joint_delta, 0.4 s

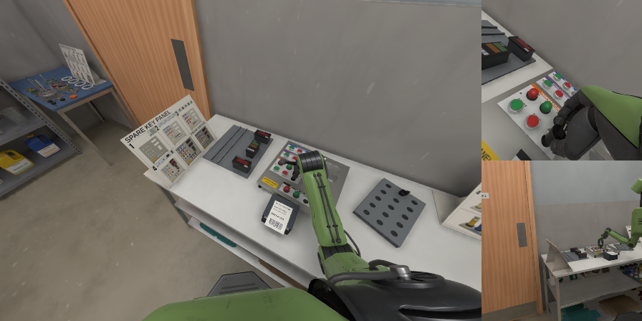R joints 13 19 108 -89 31, 527 -304 110, 0 -1 -100, 86 -50 0, 22, tips 15 26 124, 24 64 125, 7 63 126, -10 43 55. Torso joints 809. Base. Camera 127 -8 701, 64 -7 -76, -10 -99 0

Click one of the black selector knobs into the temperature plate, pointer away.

R497497497507499486t501510498i499495499m500495498r500499501 B500500500
